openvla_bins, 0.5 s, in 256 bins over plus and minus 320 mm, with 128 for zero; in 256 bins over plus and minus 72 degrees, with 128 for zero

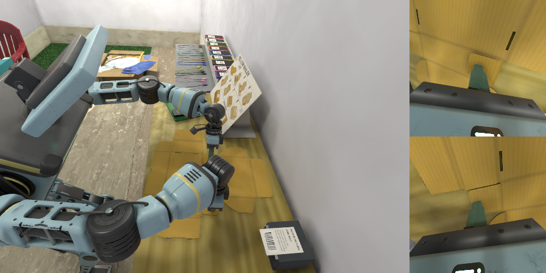R 26 256 767, -8 76 65, 0 -65 76, 0. L 26 96 943, -8 92 38, -1 -39 92, 0. Base. Camera 1582, 7 -73 -68

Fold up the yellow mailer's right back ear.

127 136 128 128 128 128 0 128 128 128 128 128 128 1 128 128 128
